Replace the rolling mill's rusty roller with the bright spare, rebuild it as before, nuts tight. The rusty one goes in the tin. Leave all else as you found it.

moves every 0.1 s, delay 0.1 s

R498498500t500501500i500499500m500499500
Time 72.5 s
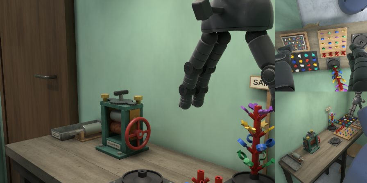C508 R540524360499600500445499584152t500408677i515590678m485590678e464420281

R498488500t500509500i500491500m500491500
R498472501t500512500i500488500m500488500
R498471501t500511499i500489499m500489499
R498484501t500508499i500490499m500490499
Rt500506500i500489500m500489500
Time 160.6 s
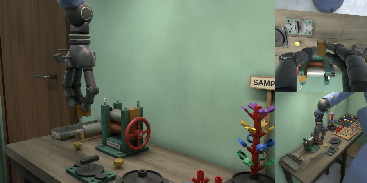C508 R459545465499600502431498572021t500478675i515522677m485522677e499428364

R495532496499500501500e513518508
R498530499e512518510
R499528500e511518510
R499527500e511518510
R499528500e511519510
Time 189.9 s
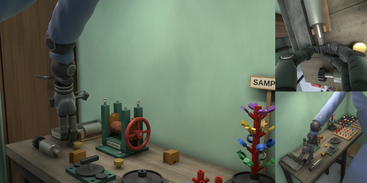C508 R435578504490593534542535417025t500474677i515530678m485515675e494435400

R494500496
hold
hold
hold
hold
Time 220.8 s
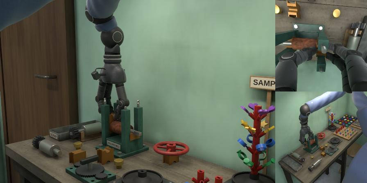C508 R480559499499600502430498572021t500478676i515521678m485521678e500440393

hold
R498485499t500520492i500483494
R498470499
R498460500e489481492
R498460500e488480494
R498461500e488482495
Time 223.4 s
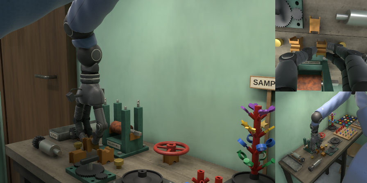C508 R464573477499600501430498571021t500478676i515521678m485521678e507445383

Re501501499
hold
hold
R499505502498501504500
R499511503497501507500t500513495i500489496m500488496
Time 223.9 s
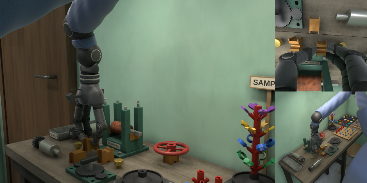C508 R464573477499600501430498571021t500478676i515521678m485521678e507445383

R500512502497501506500t500505499i500496499m500496499
R500507501t500499500i500501500m500501500
R498502500t500498500i500502500m500502500
Rt500497500i500503500m500503500
Rt500496500i500504500m500504500
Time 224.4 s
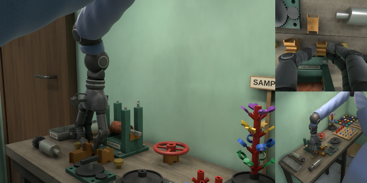C508 R464578477492600498431496572025t500476676i515523678m485523678e510451385

Rt500494500i500506500m500506500
Rt500496500
hold
R498496501t500499500
R498484501
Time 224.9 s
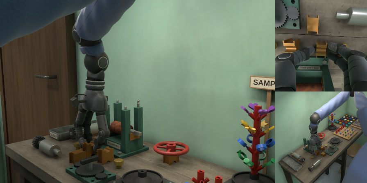C508 R464578477492600498431496572037t500470676i515529678m485529678e510451385

R499470500e492483490
R499462500e490478488
R500461500500497500500e490479488
R508462504501484499500e488478491
R515464508502470498500t500495500i500504500m500505500e486476493
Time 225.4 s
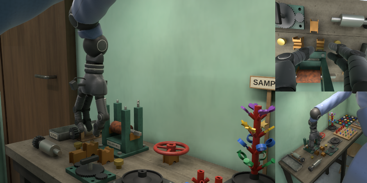C508 R464564477492600498430496571038t500469676i515530678m485529678e506442380

R519471510503462498500t500493500i500507500m500508500e485478497
R520480510503459498500e486481500
R521485510503458498500e487483502
R521486510503458497500m500501500e487484503
R521486509502458497500t500499500e486485504
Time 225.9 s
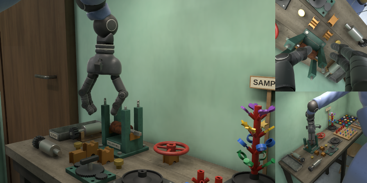C508 R475550482495600499401495511051t500462676i515536678m485537678e498430378

R521487510502457497500e486485506
R521491510502458497500e488487507
R516506508501465497500e494496510
R512520506501475498500e502506511
R506528504501487499500
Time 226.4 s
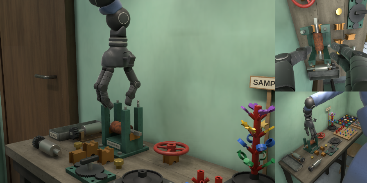C508 R486547487499600500420499440052t500462676i515536678m485537678e491423381

R501526501
R498515500
R498503500500500499500
R497498500
hold
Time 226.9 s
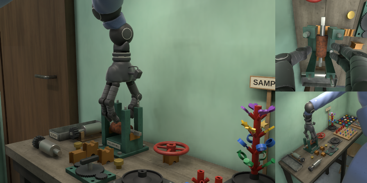C508 R488557488500600500428500431052t500462676i515536678m485537678e494428385

hold
R500512500
R499524500
R499525500
R499516500
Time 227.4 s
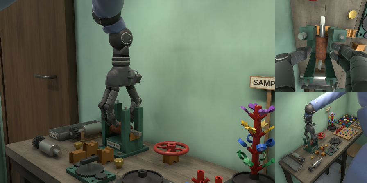C508 R488562488500600500428500431052t500462676i515536678m485537678e496431386

R499507500e502504502
hold
hold
Rt500504500i500496500m500496500
Rt500512500i500488500m500488500
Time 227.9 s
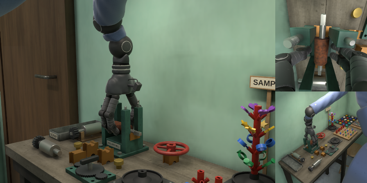C508 R488567488500600500428500431052t500462676i515536678m485537678e497432387

Ri500488500m500488500
Rt500503499i500498499m500498499
Rt500512496i500490497m500491497
Rt500525490i500481493m500481493
Rt500532486i500474491m500474491
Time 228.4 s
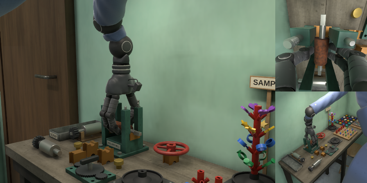C508 R488567488500600500428500431036t500471676i515529678m485529678e497433387

hold
Rt500531486i500473490m500473491
Rm500474491
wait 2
R498486500
R498474500
R498466501
R498463500
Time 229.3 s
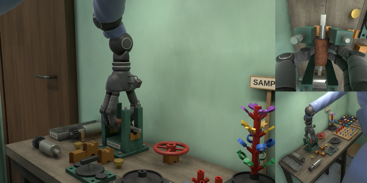C508 R488563488500600500428500431032t500472675i515528677m485528677e496430386

R499465500e490485493
R499467500e490486494
R499469501e490488495
R499468501e490488495
R498467500e490487495
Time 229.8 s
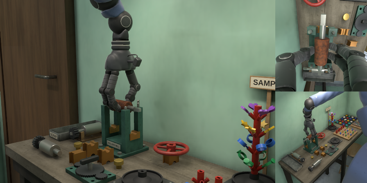C508 R488546488500600500428500431032t500472675i515528677m485528677e490423382

R498467500e489487495
R498468500e489488496
R498469501e488489497
R495468505500496500500e486487500
R489472510500491500500e485488507
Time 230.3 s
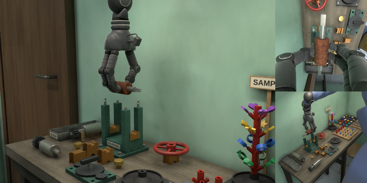C508 R488531488500600500428500431032t500472675i515528677m485528677e484415378

R479493521500481499500e488494521
R469519531500472499500e492503535
R464533537500468500500e493508543
R464534537500467500500e493510544
R465533535501467500500e491510544
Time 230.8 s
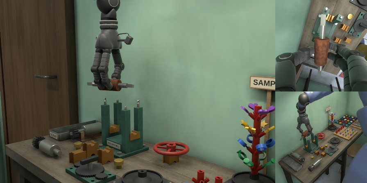C508 R476533500500600500459500409032t500472675i515528677m485528677e477413391

R465533535501467500500e489511544
R464533535501467500500e487513545
R464533536501467500500e485515546
R465533536501467500500e482515546
R465533536502467500500e479516546
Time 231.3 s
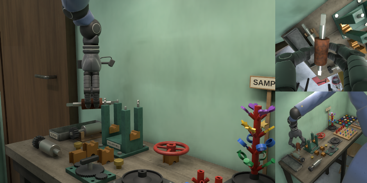C508 R457553519500600499520499402032t500472675i515528677m485528677e469419416

R465534536502467500500e477518546
R467531533501469500500e477518543
R479517520501481500500e486512526
R493503507e497505508
R500496499
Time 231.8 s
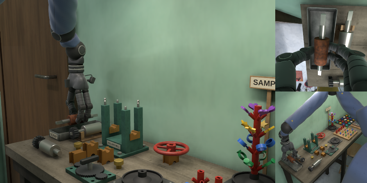C508 R441571536500600499568499427032t500472675i515527677m485528677e456427438

R501495498501500500500
hold
hold
R499504499
R500512498500501500500t500524491i500480494m500480494e512514505
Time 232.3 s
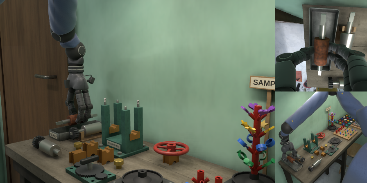C508 R441571536500600500568500427032t500472675i515527677m485528677e457427438

R500514499t500508497i500493498m500493498e513516506
R500509499t500499500i500501500m500501500
R499502499t500498500i500502500m500502500
Rt500499500
Rt500498500i500502500m500502500
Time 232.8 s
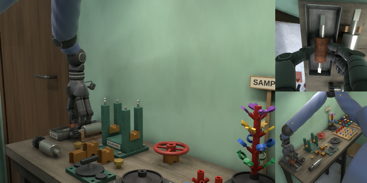C508 R441577536500600500568500426034t500471675i515528678m485528678e460431439

R499500500t500498500i500502500m500502500
Rt500498501
Rt500498501
hold
Rt500498500
hold
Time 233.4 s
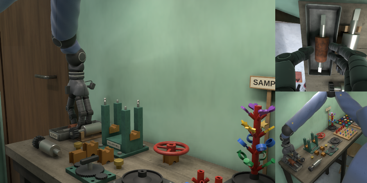C508 R441577535500600500568500426040t500468676i515531678m485531678e460431440

R499499499
hold
Rt500498501
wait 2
R499500500i500501501
hold
R499499500m500501501
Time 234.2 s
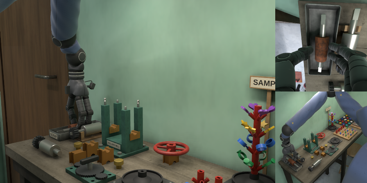C508 R441577535500600500568500426041t500467677i515531678m485531678e460431439

R501489498501500501500i500502500
R504474495502500502500t500498500i500504500m500503500
R510471488506500505500t500495500i500506500m500506500e518484466
R516480480510499508500m500505500e536491452
R522487476512499511500m500503500e551503443
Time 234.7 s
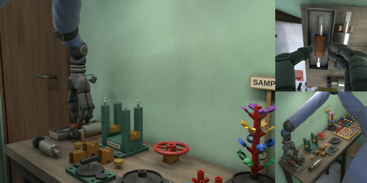C508 R443569533496600504568505426047t500464677i515534678m485534678e464426431

R524492475512499512500e555512441
R521501478511499510500e551520449
R516510482509499508500e544524460
R508509490505500505500e526518478
R501503497502500502500
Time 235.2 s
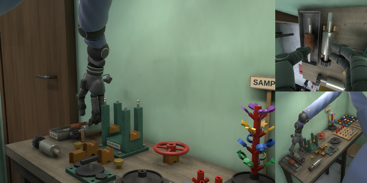C508 R454568522478595523566532432052t500462677i515537678m485537678e489431404

hold
hold
R500511501
R502523501499500500500
R501523501
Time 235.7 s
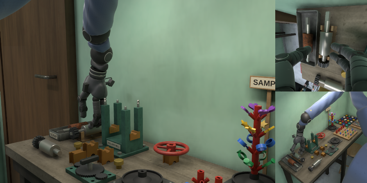C508 R455570521476594525565534432052t500462677i515537678m485537678e492434402

R499515501
R498507500
hold
hold
Rt500505500i500495500m500495500
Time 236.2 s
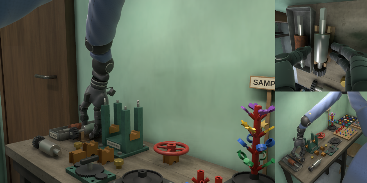C508 R455578521476594524565534432052t500462677i515537678m485537678e494439405

Rt500513500i500488500m500488500
Ri500488500m500488500
Rt500504499i500496499m500496499
Rt500514495i500490497m500490497
Rt500526489i500481493m500481493
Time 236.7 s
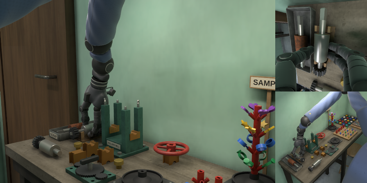C508 R456578521476594524565534432036t500470677i515528679m485528679e494439405

Rt500532486i500476491m500476491
Rt500532486i500476491m500475491
Rt500533485i500474490m500474490
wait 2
R499483500
R499468500e493484490
R498459500e490479487
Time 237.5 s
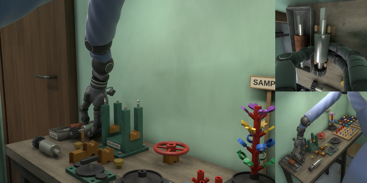C508 R456575522476594524565534432032t500472676i515527678m485527678e493436403

R498455500
R499457500
R500459500
R500461500
R500460501e490485491
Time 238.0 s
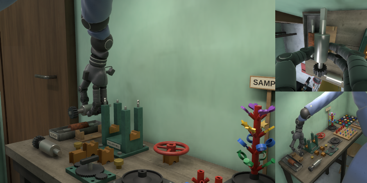C508 R455557521476594524565534432032t500472676i515527678m485527678e489427397

R502460497498504500500e490484490
R505461492496510500500e491485487
R514469482493524501500e494488482
R523480474490537501500e496491481
R528488469489543500500e498493483
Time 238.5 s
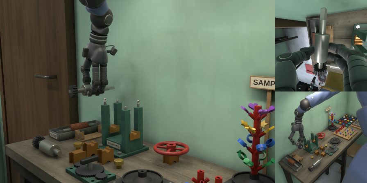C508 R459538518480595523551530419032t500472676i515527677m485527678e484419389

R528492468490544499500e499494485
R529492469492545499500e499494485
R528492469493545498500e499495487
R528493468495546497500e499497488
R526496469496544497500e500498489
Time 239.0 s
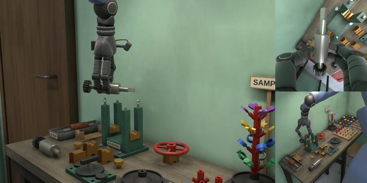C508 R476535501498599516474515405032t500472676i515527677m485527678e484415379

R520508476498534497500e504503496
R513521484499524497500e509509503
R507528493499512498500e511513509
R501528498e511514511
R498527500e511514510
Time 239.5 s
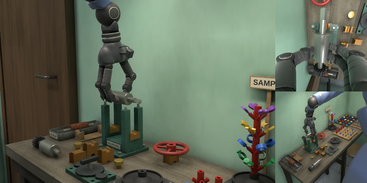C508 R487543490511599511428515432032t500472676i515527677m485527678e487418377

R498526500e512515510
R498526499e512516510
R498524499e511515509
R498514500e507510505
Re502504502
